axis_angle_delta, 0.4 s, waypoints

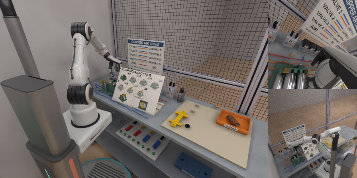R 645 135 166, -15 -10 -98, 72 -69 -4, 33, tips 21 28 177, 21 103 178, 9 62 105, -14 57 94, -30 55 85. Base. Camera -408 -561 640, 80 39 -45, 43 -90 -2

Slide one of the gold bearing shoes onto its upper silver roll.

position: 0.0 -1.9 -0.1; rotation: -0.14 0.01 0.99 21.4; gripper: 2.1; thumb: 0.0 0.8 0.0; index: 0.0 -0.8 -0.1; middle: 0.0 0.0 0.0; ring: 0.0 0.0 0.0; little: 0.1 0.0 0.0
base: 0.0 0.0 0.0
